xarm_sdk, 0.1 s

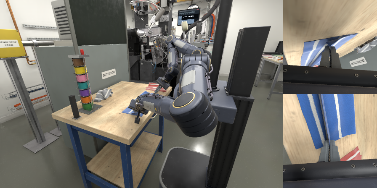R 377 -156 845, 58 11 -81, 81 -9 58, 2. L 380 214 846, 57 -55 -61, 82 36 44, 2. Base. Camera 12 847 1247, 42 -83 -37, -90 -44 -3
right.set_servo_cartesian([377.0, -155.9, 844.5, 144.4, -7.9, 89.4])
right.set_gripper_position(14)
left.set_servo_cartesian([379.6, 213.8, 846.0, 144.6, 41.1, 88.8])
left.set_gripper_position(15)
base.move(0.0, 0.0, 0.0)

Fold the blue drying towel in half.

right.set_servo_cartesian([374.9, -156.5, 842.8, 142.4, -7.6, 90.2])
right.set_gripper_position(0)
left.set_servo_cartesian([371.1, 216.4, 846.0, 142.0, 41.4, 89.6])
left.set_gripper_position(1)
base.move(0.1, 0.0, 0.0)
